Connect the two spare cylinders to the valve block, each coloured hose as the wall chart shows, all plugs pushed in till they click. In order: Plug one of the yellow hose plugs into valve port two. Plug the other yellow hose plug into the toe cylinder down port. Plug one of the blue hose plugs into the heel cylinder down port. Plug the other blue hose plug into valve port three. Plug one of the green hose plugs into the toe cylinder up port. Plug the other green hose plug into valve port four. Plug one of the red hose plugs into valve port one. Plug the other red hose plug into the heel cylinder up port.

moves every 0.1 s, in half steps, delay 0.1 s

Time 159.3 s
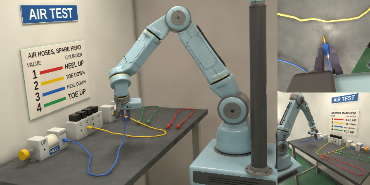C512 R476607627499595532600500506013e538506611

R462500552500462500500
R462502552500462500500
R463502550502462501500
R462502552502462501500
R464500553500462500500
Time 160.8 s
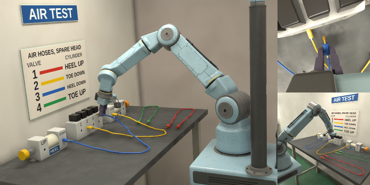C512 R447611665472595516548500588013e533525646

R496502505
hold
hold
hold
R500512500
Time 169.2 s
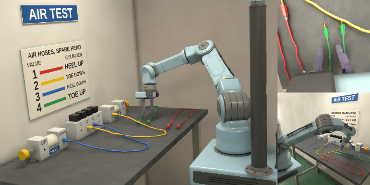C512 R508619701495594466401500516027e581548684

R495530466
R495536468
R496538475
R499536485
R500530494
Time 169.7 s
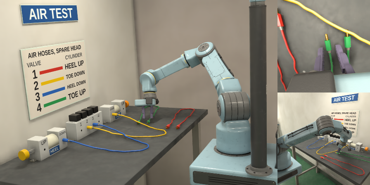C512 R507629694495594466401500516027e581550685

R500520500
R498512499500498500473
R496506501
R495502502
R497500501
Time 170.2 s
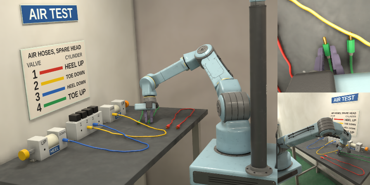C512 R507632694495594466401500516014e580552686

R498500499
hold
hold
hold
R499490502499502502500e508502501
R497478503499506502500e509494499
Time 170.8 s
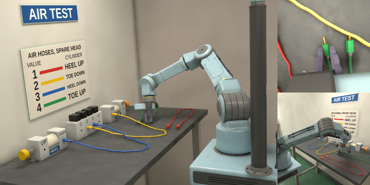C512 R506631694494594466401500516013e580553686

R496470505500518500500e513484494
R494466504500528500500
R495464507501534503500
R493462508501536503500
R492464510501536503500
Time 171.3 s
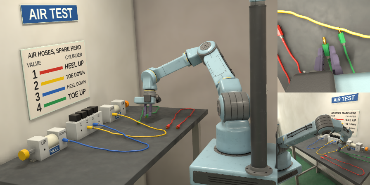C512 R505622695485594469409499541013e584547684

R491466512501534503500
R488466515501536503500
R487468519501536503500
R485470524501536503500
R484474526504536501500
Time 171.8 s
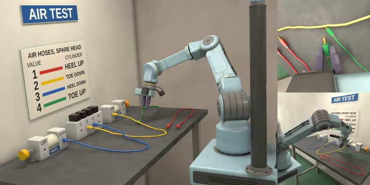C512 R502613700474594477427496568013e586541680

R483480528504536501500e494488493
R482484532502536501500e493494495
R481488536502536501500
R479490533502534501500
R479494535504536501500
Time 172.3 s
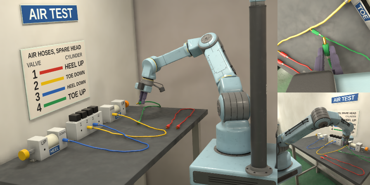C512 R496609709467594489454494589013e583538679

R480498537504536501500
R479500535504536501500
R481500536502536501500
R481500536502536501500
R479500535504536499500
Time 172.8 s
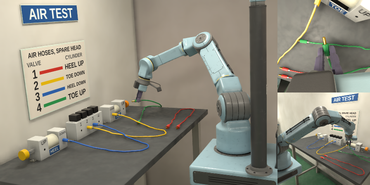C512 R491609718465594502486492599013e576537677

R477500534504536499500
R478502532503536499500
R479506533502536501500
R476506532504536501500e461508496
R475508529503534499500e460510494
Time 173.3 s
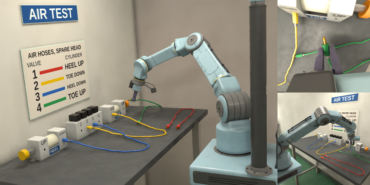C512 R485610727468593516520490597013e565538676

R476508525503534499500e455510494
R480506520503528499500e462508493
R485506518503524499500e468510495
R490504511503516499500
R492504505501508498500
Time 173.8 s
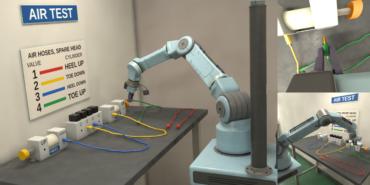C512 R480611733474593525543488589013e556540674

R497500503500504500500
hold
hold
hold
R501514503
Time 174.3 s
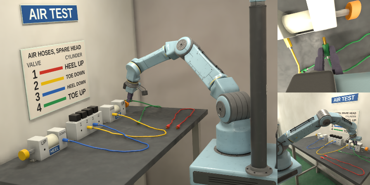C512 R480612733475593525545488589013e555540674

R503528503
R502542505
R501544509
R498540510
R495530507
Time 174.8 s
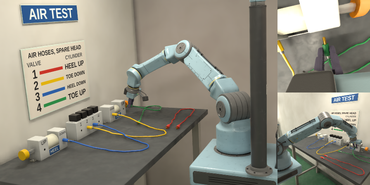C512 R480622735475593525545488589013e554546677

R494516504
R492508505
R492502505
R492500505
R492500505
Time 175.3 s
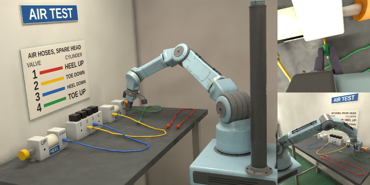C512 R478624736475593525544488589013e552549677

R492500504
R492500504
R492500504
R492500504
R495500502
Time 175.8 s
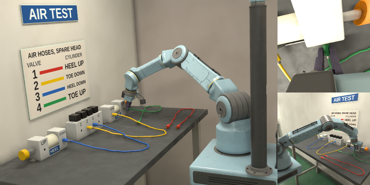C512 R476624737475594525545488589013e550550677

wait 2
R492500504
R486500508
R481500510
R482500508
R479500510
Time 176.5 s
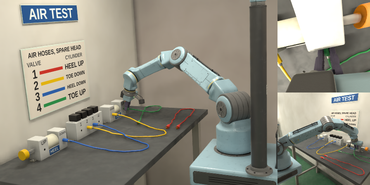C512 R475624738476594525545488589013e548553677

R479500511
R484500509
hold
hold
R490500505
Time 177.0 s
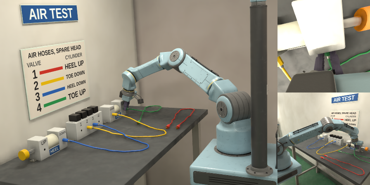C512 R474624738476594524545489589013e547554677

R497500503
R500500500
R503500499
hold
hold
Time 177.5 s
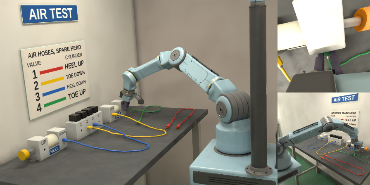C512 R474624738475593526545488589013e548552677

R503500499500500500513
R500500500
R498500499
R497500497
R498500495
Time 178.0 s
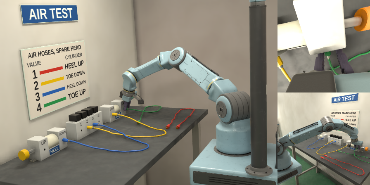C512 R474624738475593526545488589026e548552677

hold
hold
hold
R503486499
R508470496500498500500
R509464493500486500500
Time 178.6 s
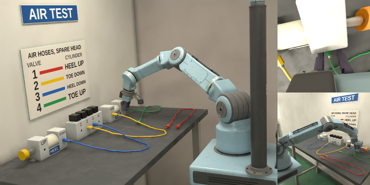C512 R474622737475593526544488589026e549550676

R510470491497474501500
R510474489497466501500e536496513
R512476485497462501500e536498513
R511480481497460501500e532498512
R514484480497462501500e530498511
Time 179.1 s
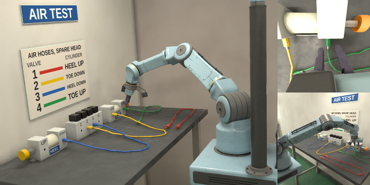C512 R477614734468593516518489598026e557548679

R515486476496462499500e529498508
R516490474496462499500
R516494474497462501500
R516496474497462501500
R517496472496462499500
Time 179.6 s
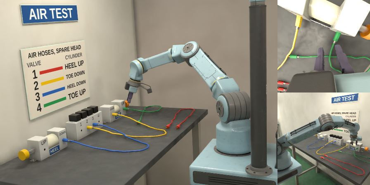C512 R481611727465594502483491598026e564547681

R517498472496460499500
R518498473496460499500
R518500473496462499500
R517498472498462499500
R518500473498462499500
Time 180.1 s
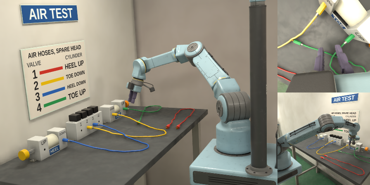C512 R485611720468594487448494585026e568548682

R517500472496462499500
R518502473496462499500e509508505
R518504475498462499500e506508507
R520506475499460497500e503506503
R516508474497462497500
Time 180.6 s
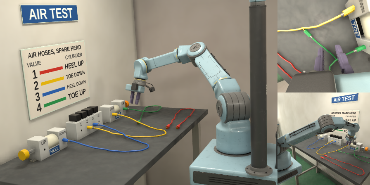C512 R490611712476594475421496562026e570549683

R518512475497462497500
R517516476499462497500
R516518480499462497500
R512520483499466497500
R509518488499472497500
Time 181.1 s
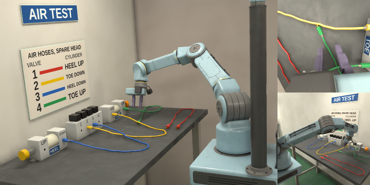C512 R495615706489594467404499530026e569550683

R507512492498480499500
R504506495498486499500
hold
R498502499
hold
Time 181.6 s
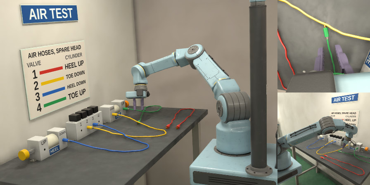C512 R496618705494593465401500516026e568551684

hold
R500510500
R502522501
R502536494
R500544487
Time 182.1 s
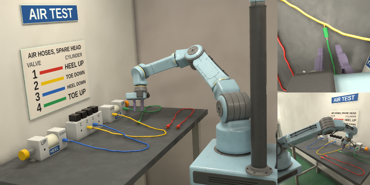C512 R496621705494594465401500516026e568553685

R497542478e507518509
R496534469e510514508
R496526469502498501500
R494520475
R496512482500500500500
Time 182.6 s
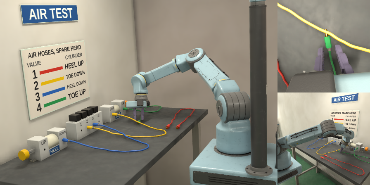C512 R495630698495594466401500515026e569556686

R498506489
hold
R501502498
hold
hold
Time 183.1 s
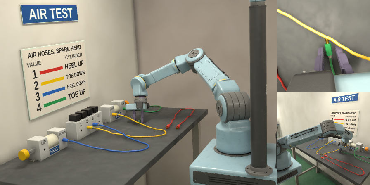C512 R495632695495594465401500516026e569556686

hold
hold
R499500502
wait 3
R497498501500500500473
R496498501
hold
R498500499
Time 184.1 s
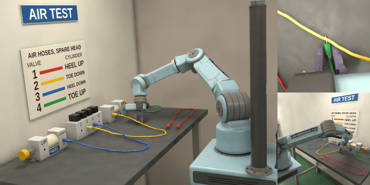C512 R494632696495594465401500516014e568556686

hold
hold
hold
R502498507
R503494516
R503482527
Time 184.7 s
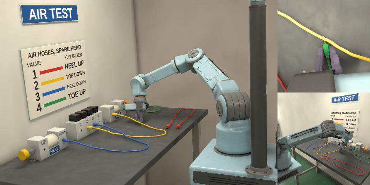C512 R494631697495594465401500515013e568557686

R501466532
R496444522500502500500
R491432507500508500500
R486438497500520500500
R484454492500532500500e512476491
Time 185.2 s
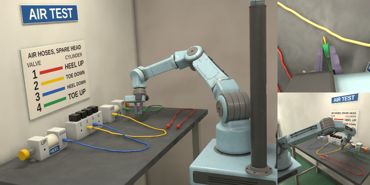C512 R493618702493594466402500520013e567550683

R481466487500536500500
R478470484500538500500
R474476478502540501500
R472482477501540503500
R473486475499538502500
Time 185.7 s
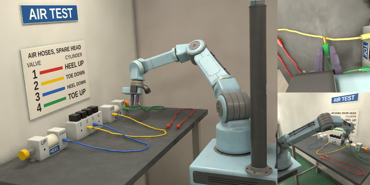C512 R487610697481594471415500552013e569544680

R471490475500538500500
R469494474502540501500
R471496475502538501500
R472496473500538500500
R470498472500538500500e487478483
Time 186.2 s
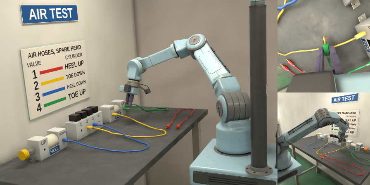C512 R480608691472594480439499579013e567537676

R472498473502538501500e484478479
R471498475502538501500
R471500475500538500500
R470500476500540500500
R470500478500540500500
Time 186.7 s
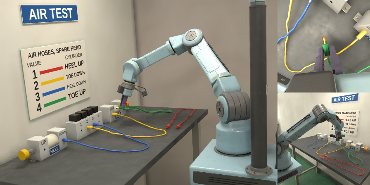C512 R471608684466594491471499596013e561530669

R468500478502538501500
R465502479502538501500
R466502481501538498500
R465504485501540498500
R464506489502540501500
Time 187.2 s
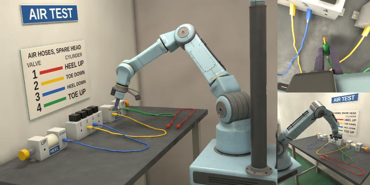C512 R462609678466594504507498600013e550525658

R464506493502538501500
R465508498500536500500
R470508500500530500500
R476506502501526498500
R484504503501518498500
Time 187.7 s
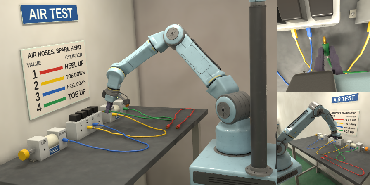C512 R454611677469594515539498592013e538525650

R489504500500510500500
hold
hold
hold
hold
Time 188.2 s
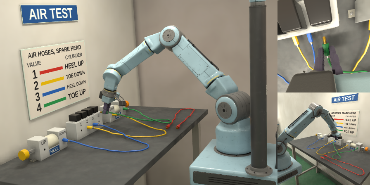C512 R452611677470594518545498589013e537525649

hold
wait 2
R499512502e499506508
R499526502e494512511
R499542502e490518511
R499546502
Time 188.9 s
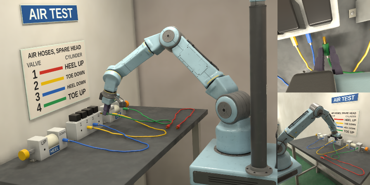C512 R452615678470594517545498589013e535528651

R499542504
R496530505
R494518504
R492508504
R490502505
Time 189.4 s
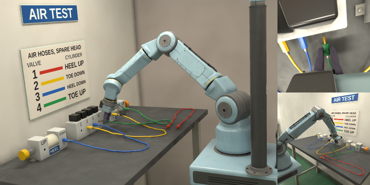C512 R450624679470594517545498589013e532532653

R490500505
R492500504
R492500504
R492500504
R492500504
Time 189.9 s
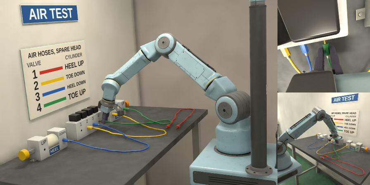C512 R448624680470594517545498589013e531534653

hold
R497500503
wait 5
R492500505
R486500508
R481500510
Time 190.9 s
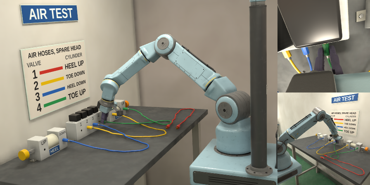C512 R447624680471594517545498589013e530535654

R481500510
R479500511
R479500511503500503500
hold
hold
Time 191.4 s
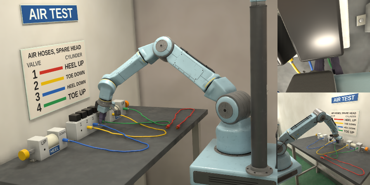C512 R445624681472594517546497589013e528537654

R491500507
R496500505
R499500502
R503498499
hold
